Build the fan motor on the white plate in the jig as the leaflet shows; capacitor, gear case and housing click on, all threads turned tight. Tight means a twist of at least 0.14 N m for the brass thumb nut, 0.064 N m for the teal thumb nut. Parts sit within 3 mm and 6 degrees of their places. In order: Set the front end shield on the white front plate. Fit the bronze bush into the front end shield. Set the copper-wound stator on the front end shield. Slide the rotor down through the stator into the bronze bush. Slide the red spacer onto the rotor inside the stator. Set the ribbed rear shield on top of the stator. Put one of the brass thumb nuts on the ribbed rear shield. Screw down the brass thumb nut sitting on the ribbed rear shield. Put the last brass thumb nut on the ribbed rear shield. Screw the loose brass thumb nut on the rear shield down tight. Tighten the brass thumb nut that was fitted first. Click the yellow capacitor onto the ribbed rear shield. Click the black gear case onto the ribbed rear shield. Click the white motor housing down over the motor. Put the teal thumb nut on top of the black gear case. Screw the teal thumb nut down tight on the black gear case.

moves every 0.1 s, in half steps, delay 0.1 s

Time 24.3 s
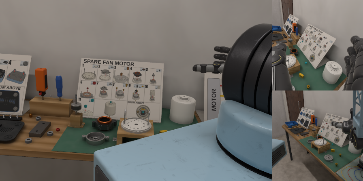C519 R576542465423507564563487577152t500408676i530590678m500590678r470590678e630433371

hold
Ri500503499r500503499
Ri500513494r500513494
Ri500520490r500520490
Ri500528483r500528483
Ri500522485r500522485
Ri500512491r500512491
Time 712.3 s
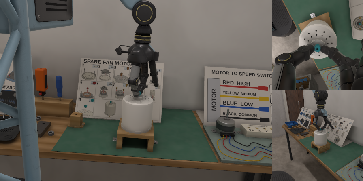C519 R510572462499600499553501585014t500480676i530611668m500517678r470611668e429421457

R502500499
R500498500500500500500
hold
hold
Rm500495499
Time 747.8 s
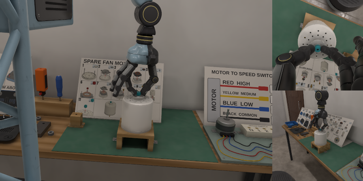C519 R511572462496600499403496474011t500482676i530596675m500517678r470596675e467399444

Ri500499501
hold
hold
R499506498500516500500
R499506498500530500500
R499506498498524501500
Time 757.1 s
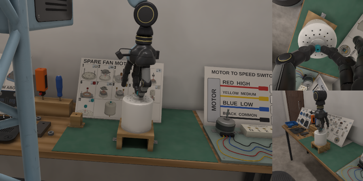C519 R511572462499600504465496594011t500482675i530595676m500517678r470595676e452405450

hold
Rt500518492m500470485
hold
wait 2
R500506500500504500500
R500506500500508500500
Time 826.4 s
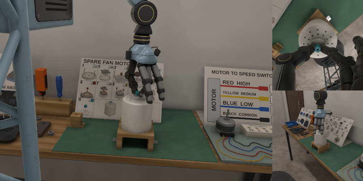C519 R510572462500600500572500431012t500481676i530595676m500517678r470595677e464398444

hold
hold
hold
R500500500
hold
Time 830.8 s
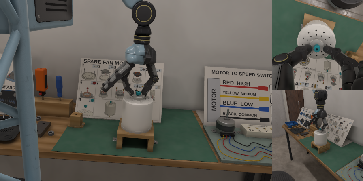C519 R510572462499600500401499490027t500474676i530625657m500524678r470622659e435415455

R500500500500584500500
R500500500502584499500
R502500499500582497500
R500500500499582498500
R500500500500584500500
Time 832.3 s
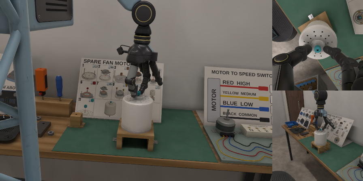C519 R510572462499600500567501574027t500474676i530625657m500524678r470622659e425426458

R500500500502582499500e474528505
R500500500502566499500
R500500500500536500500
hold
hold
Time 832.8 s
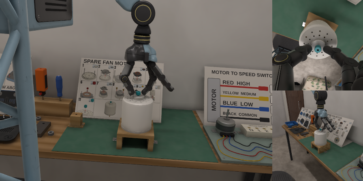C519 R510572462499600500596501528027t500474676i530625657m500524678r470622659e421429459

hold
hold
R500498500
hold
R500498500499500498500
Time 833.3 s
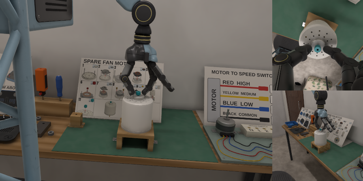C519 R510572462499600500596501529027t500474676i530625657m500524678r470622659e421429459

R500498500
hold
hold
hold
Rt500504500m500496500r500502498
Rt500506500m500494500
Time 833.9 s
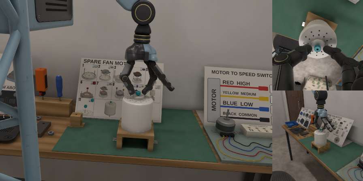C519 R510572462500600499596500529026t500474676i530625657m500524678r470622659e421429459

hold
Rt500506500m500494500r500503497
Rt500506500m500494500
Rt500503500m500494500
Rt500503499i500499501m500495498r500503497
Rt500505498i500493506m500492496r500499500
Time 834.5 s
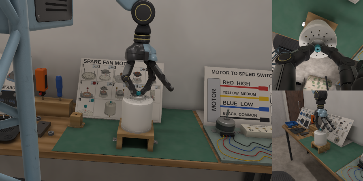C519 R510572462500600499596500529014t500480677i530625657m500517679r470620661e421429459

Rt500505497r500496503
Rt500507497i500492506m500490496r500495504
Rt500507498i500492506m500490497r500497502
Ri500492506r500499501
Ri500492505
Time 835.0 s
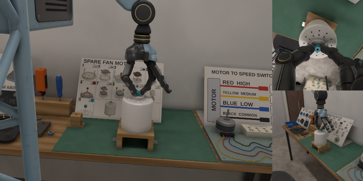C519 R510572462500600499596500529013t500481676i530613666m500517679r470610669e421429459

Ri500492505r500501499
Ri500492505
Ri500492504
hold
R500500500500482500500
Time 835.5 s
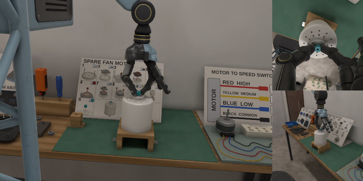C519 R510572462500600499596500529013t500481676i530601673m500517679r470607671e421429459

R500500500500448500500
R500500500501424502500e535460493
R500500500501416502500e554442488
R503500500500416500500
R500500500500416500500
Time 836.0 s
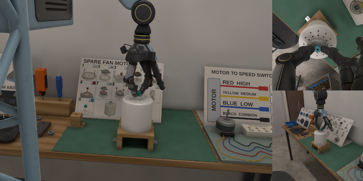C519 R510572462500600500560500580013t500481676i530600673m500517679r470606671e428421457

R496500501500416500500
R500502500500416500500
R502502499498416501500
R500502500498416501500
R498502501500416500500
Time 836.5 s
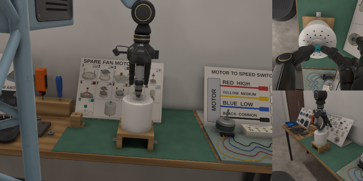C519 R510571462500600500487500599013t500481676i530600673m500517679r470606671e432417456

R500502500500416500500
R499502498500416500500
R499502498500416500500
R498502501500416500500
R500502500500418500500
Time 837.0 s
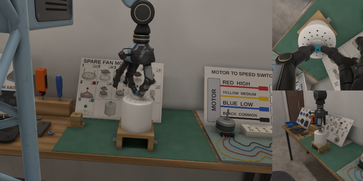C519 R510571462501600501421500561013t500481676i530600673m500517679r470606671e437412454

R500502500498416501500
R499502498498416501500
R500502500500416500500
R499502498501414502500
R499504498501414502500
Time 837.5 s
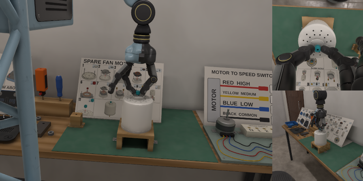C519 R510571462500600501401500488012t500481676i530600673m500517679r470606671e444408452

R500502500500412500500
R498502501500410500500e537480486
R497504500498410501500
R499502498498410501500
R497504500500408500500
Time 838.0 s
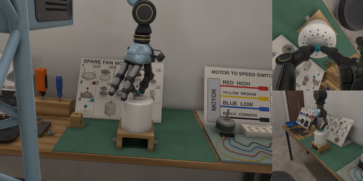C519 R510571462500600500441500419012t500481676i530600673m500517679r470606671e453402449

R497504500501406502500
R499502498500402503500
R499504498500400503500e556482477
R497504500501398502500
R498502501501394502500
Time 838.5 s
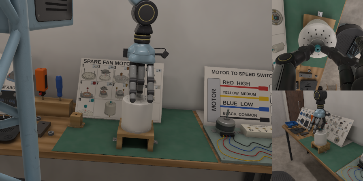C519 R510571462500600501527501404012t500481676i530600673m500517679r470606671e466397443

R497504500500392500500
R498504501500424500500
R497502500498466501500
R499504498
hold
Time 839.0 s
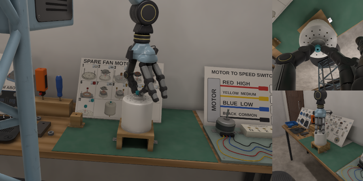C519 R510571462500600500574500433012t500481676i530600673m500517679r470606671e472395440

R500500500500500500500
hold
hold
hold
hold
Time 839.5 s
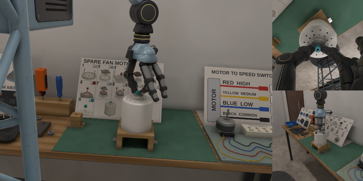C519 R510571462500600500575500433013t500481676i530600673m500517679r470606671e472395440

R500500500500500500500
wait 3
Rt500505498m500491497
Rt500502499m500496499r500502499
Rt500499500m500500501r500501500
Rm500501500
Rt500499500
Rt500499500m500501499
Rt500498500m500502500
Rt500494500i500504498m500506500r500504497
Ri500513493m500506499r500508494
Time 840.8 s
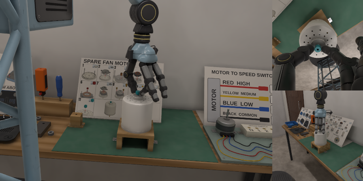C519 R510571462500600500575500433020t500478677i530601673m500521679r470606672e472395440

Ri500515491m500504499r500515489
Rt500498499i500515490m500501499
Ri500512491r500510492
Ri500509493r500505496
Ri500506495r500505496
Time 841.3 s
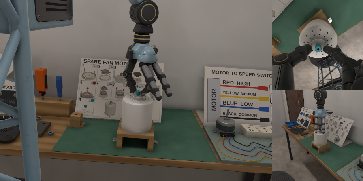C519 R510571462500600500575500433027t500474676i530621660m500524678r470617663e472395440

Rr500508493
Rr500505496
R500500500500502500500r500503497
R500502500500536500500
R502504499500578500500
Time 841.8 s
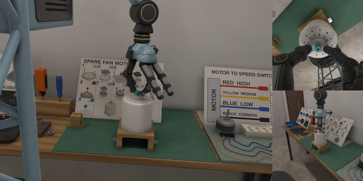C519 R510571462500600500568500426027t500474676i530624657m500524678r470624658e471396441

R499504498500602500500r500501499
R500502500502606499500
R500502500500602500500
R500500500499598498500
R498500501499594498500e452520519
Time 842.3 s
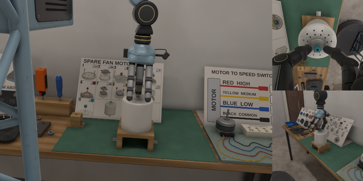C519 R510572462499600500480500402027t500474676i530624657m500524678r470624657e458401447

R497500500499592498500
R502500499499590498500
R502500499499588498500
R500500500500588500500
R500500500500588500500
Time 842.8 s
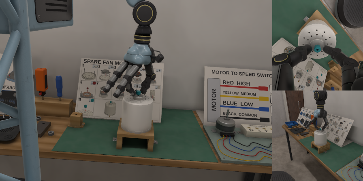C519 R510572462499600500414500449027t500474676i530624657m500524678r470624657e447406451

R500500500500586500500
R500500500499586498500
R500500500499586498500e463526514
R500500500500584500500
R501500502500582500500
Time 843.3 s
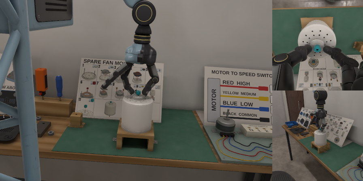C519 R510572462499600501403499526027t500474676i530624657m500524678r470624657e439412454

R502500499499584498500
R500500500499584498500
R498500501500584500500
R500500500500584500500
R502500499500584500500
